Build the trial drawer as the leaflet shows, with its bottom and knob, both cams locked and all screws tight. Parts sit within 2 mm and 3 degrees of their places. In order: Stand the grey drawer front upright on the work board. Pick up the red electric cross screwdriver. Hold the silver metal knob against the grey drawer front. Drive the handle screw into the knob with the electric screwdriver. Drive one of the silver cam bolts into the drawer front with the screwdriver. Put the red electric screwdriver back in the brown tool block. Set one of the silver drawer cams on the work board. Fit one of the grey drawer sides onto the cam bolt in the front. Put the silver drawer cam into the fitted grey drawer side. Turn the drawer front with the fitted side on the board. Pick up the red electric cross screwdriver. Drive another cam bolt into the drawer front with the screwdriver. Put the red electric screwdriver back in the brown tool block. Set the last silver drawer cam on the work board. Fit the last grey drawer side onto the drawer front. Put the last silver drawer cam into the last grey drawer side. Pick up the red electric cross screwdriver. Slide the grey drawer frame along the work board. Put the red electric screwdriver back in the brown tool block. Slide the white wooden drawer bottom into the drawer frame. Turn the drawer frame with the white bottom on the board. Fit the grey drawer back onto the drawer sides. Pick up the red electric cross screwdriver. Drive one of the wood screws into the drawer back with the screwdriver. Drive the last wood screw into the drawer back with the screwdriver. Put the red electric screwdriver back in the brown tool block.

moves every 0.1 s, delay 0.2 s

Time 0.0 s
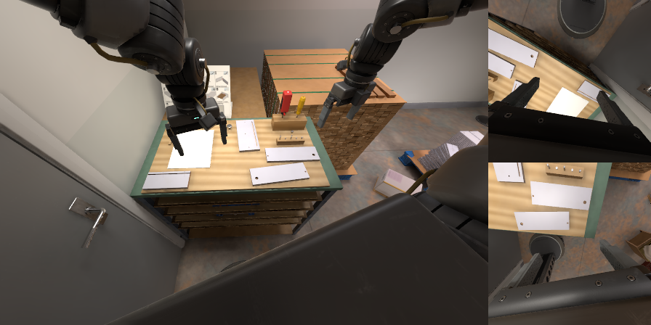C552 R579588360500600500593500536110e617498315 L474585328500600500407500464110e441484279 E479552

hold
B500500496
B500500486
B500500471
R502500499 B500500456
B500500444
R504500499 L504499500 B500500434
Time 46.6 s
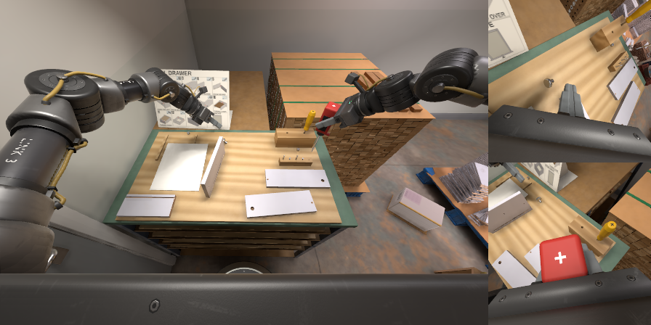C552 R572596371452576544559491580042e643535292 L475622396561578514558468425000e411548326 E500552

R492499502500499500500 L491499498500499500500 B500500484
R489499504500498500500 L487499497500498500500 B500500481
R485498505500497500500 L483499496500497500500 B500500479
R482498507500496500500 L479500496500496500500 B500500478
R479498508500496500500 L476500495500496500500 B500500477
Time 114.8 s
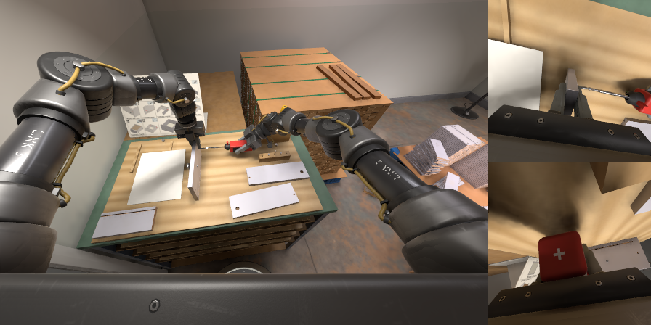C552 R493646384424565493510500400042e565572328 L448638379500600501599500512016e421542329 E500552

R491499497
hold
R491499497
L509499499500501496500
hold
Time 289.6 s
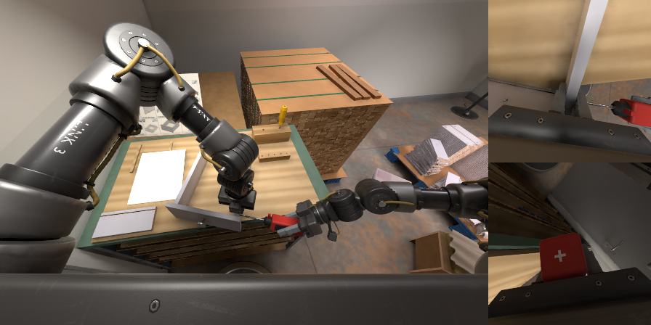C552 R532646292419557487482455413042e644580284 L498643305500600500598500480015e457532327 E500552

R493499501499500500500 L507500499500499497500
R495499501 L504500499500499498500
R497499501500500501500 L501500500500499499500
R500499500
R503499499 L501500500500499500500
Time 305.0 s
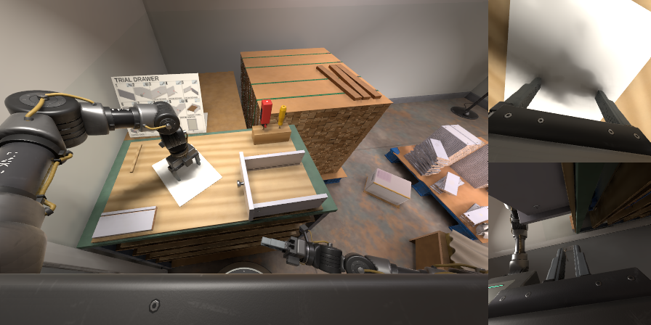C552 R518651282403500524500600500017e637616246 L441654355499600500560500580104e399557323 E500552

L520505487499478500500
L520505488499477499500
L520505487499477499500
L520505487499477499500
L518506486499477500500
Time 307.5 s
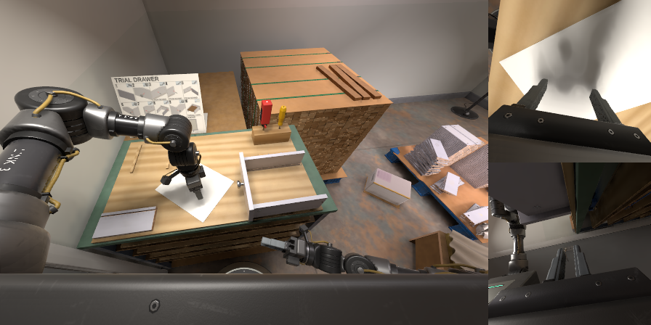C552 R518651282403500524500600500017e636616245 L451649334496600500471499596067e401552323 E500552

L438501524501536508500
L439501524501536508500e471497484
L441500523501535508500
L448500520500530507500
L459499516500524506500
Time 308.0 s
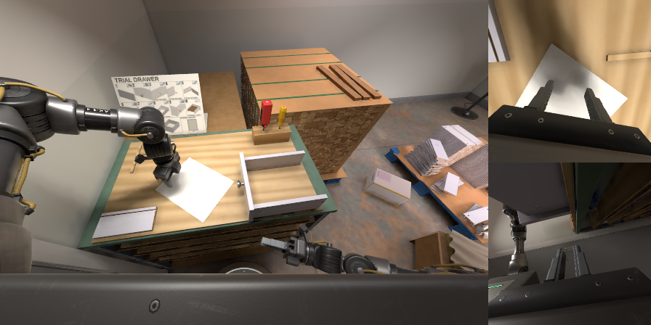C552 R518651282403500524500600500017e637616245 L422649345485599506528498596060e388547316 E500552

L476500509500515504500
hold
L499500501
hold
L500500500
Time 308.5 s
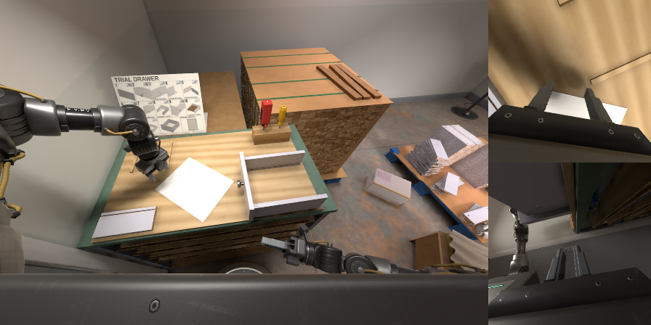C552 R518651282403500524500600500017e637616245 L411649349482598510549500587060e383546313 E500552

L500504500
L502511499
L503516499
L504518498
L505513495500498500500
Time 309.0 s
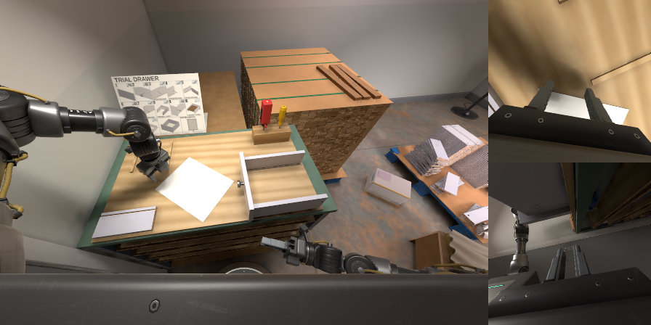C552 R518651282403500524500600500017e637616245 L412652349482598510549500587060e384549314 E500552

L508507490500496500500
L510502483500493500500
L513501477500491500500
Re500500499 L514501472500490500500e503501502
L514501470500489499500e503499503
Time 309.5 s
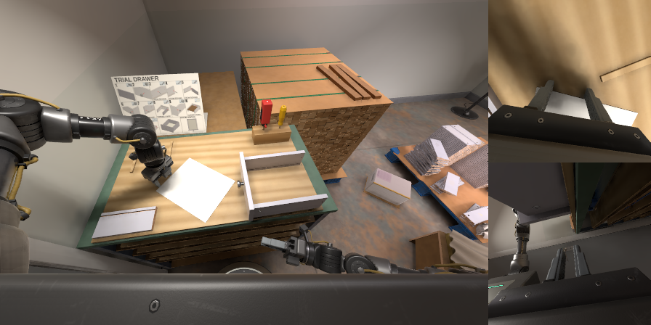C552 R518651282403500524500600500017e637616245 L415655344481598509542500591060e385552315 E500552

L512501469500489500500e503501503
L512501469500488500500
L511501469500488500500
L511501469499488500500
L512501470499488500500
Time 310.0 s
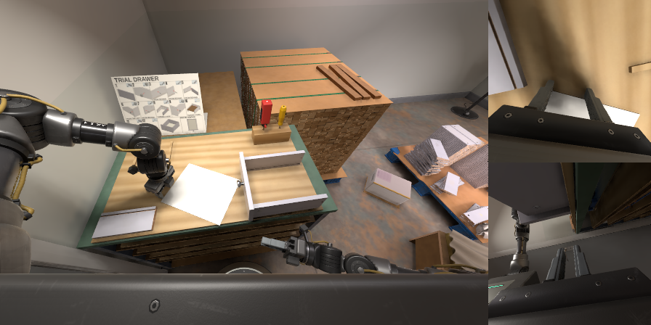C552 R518651282403500524500600500017e636616245 L421655330479598506525500597060e387552316 E500552

L512501470500489499500
L513501470500489499500
L512501470500488500500
L512501473500489500500
L511501475500490500500e514501508
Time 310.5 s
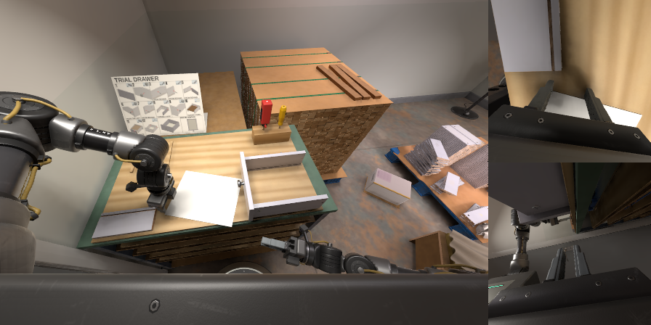C552 R518651282403500524500600500017e636616245 L426655316479598502506500600060e390555318 E500552

L510501478499492499500e515497507
L508501483499493499500e514493507
L506501488499495500500e510497506
Le506498504
hold
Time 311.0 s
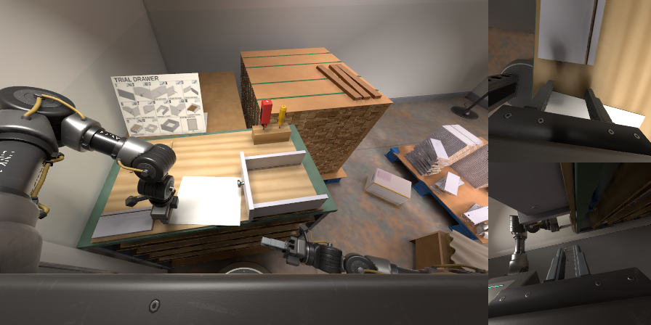C552 R518651282403500524500600500017e636616245 L430655306479598499494500600060e397553321 E500552

hold
hold
L497491500
L496482502500502499530
L504476512499511498500
L516478524498523497500
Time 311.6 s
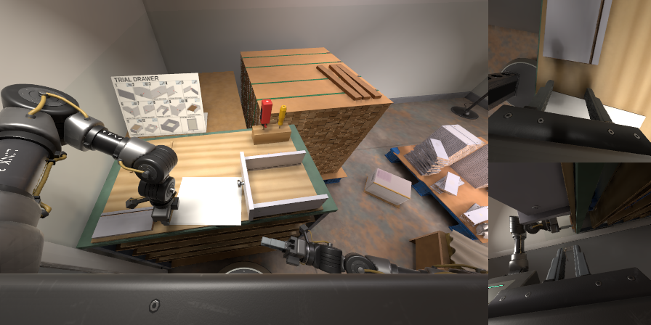C552 R518651282403500524500600500017e636616245 L430653306479598498493500600060e396551321 E500552

L526486534497532497500
L530494539496537497500e516492507
L531500541496539496500e517495507
L532501541496539496500
L532500540497539495500
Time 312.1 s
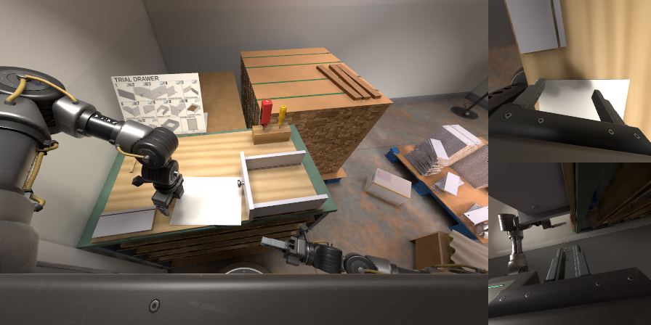C552 R518651282403500524500600500017e636616245 L440646321484599502541505591090e401545323 E500552

L532500539497539496500
L531500539497539495500
L532500540497539496500e522497507
L531501540497539495500e525496507
L531500539497539496500
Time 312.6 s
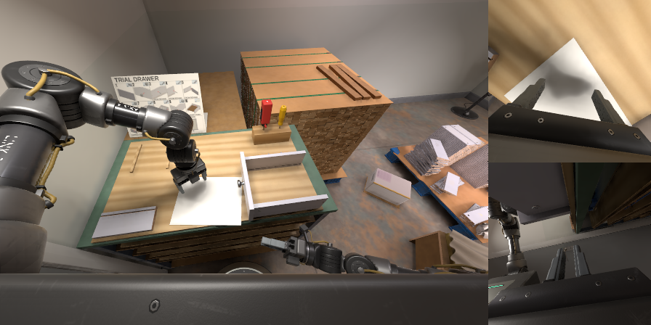C552 R518651282403500524500600500017e636616245 L454647338493600503584505554090e410544326 E500552

L527500533497534496500
L522500526498527497500
L512500515499515498500
L505500506500507499500
hold
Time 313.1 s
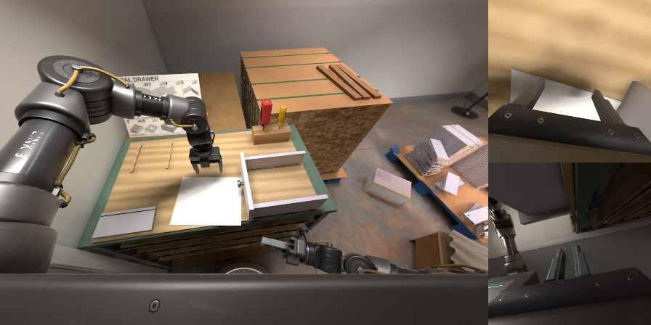C552 R518652282403500524500600500017e636616245 L467647353499600500600501502090e422544329 E500552

hold
hold
L500507499500499500500
L499515499
L499522498500499500500
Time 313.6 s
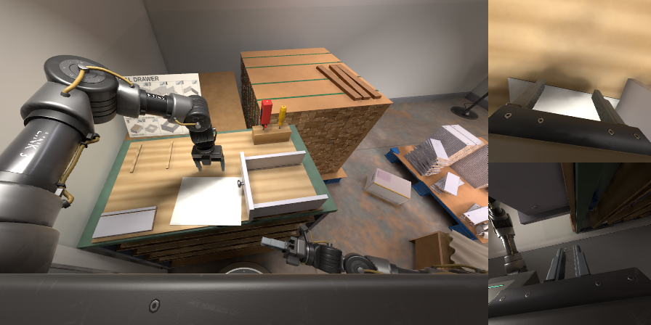C552 R518652282403500524500600500017e636616245 L467648354500600500600500499090e422544329 E500552

L499521497
L500515494
L500507490
L500502483
L500500475
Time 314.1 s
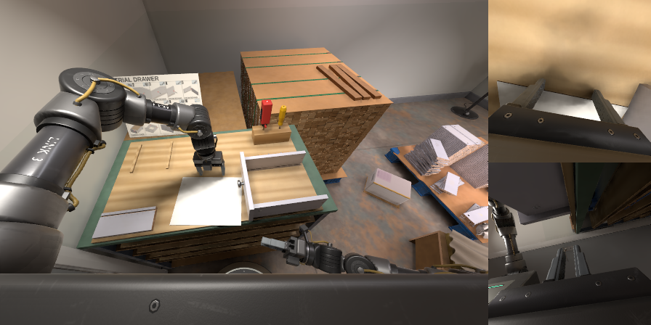C552 R518652282403500524500600500017e636616245 L467656352500600500600500500090e423550329 E500552

L500500471
L500500469
Re500500501 L500500470e495498499
L499500472
L499500480
